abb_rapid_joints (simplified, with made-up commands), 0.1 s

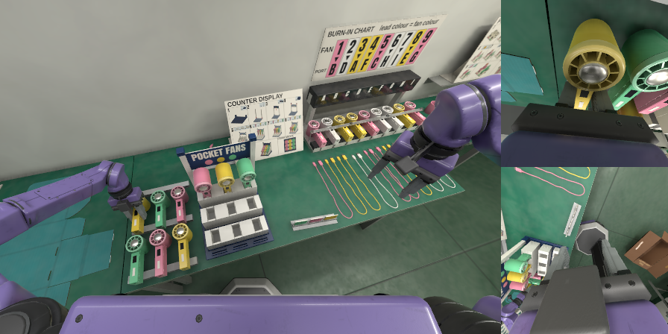R joints 114 87 87 130 55 133 -140, 358 -330 373, 0 0 -100, -71 -71 0, 64. L joints 71 71 77 87 69 90 3, 396 433 52, -32 -9 -94, 27 -96 0, 30. Torso joints 835. Base. Head 0 54. Camera 124 1 761, 58 0 -81, 0 -100 0
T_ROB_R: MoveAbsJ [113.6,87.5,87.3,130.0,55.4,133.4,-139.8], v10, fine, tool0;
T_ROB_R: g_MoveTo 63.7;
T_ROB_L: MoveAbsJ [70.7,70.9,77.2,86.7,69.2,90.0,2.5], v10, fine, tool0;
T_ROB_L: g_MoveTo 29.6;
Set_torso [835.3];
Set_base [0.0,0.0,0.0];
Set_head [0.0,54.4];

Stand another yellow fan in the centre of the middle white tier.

T_ROB_R: MoveAbsJ [113.6,87.7,87.3,130.1,55.4,133.4,-139.9], v10, fine, tool0;
T_ROB_L: MoveAbsJ [76.7,77.0,78.0,96.3,64.2,94.8,7.5], v400, fine, tool0;
T_ROB_L: g_MoveTo 0.0;
